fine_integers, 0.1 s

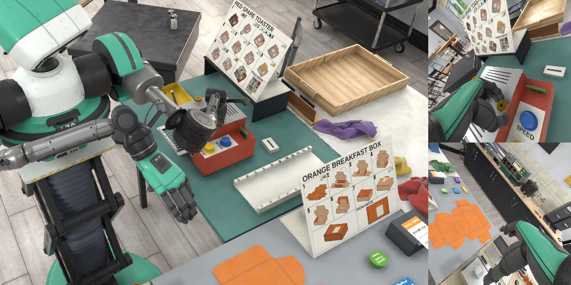R 482 87 520, 0 0 -100, 94 34 0, 96, tips 15 -12 123, 21 106 124, 4 106 125, -13 107 122, -28 104 102. L 15 590 188, 1 0 -100, 75 -66 1, 34, tips 15 -22 124, 24 -71 125, 7 -71 125, -10 -40 66, -21 -39 59. Base. Camera 1060 -255 1320, -58 45 -68, 58 81 4
48166,8685,52049,-18084,-25683,-18,9600,1496,-1203,12307,2111,10564,12424,395,10632,12533,-1254,10667,12163,-2815,10435,10223,1495,58974,18779,28578,12975,188,3407,1516,-2202,12416,2386,-7100,12491,654,-7118,12503,-985,-4011,6576,-2139,-3873,5929,0,0,0

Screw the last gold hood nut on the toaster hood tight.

48148,8658,52057,-18084,-25682,-16,9600,1492,-1200,12307,2112,10562,12425,393,10631,12533,-1256,10666,12164,-2816,10434,10224,1496,58982,18747,28568,13047,70,3371,1485,-2281,12365,2385,-7103,12489,652,-7120,12500,-988,-4017,6576,-2118,-3863,5924,2,17,1
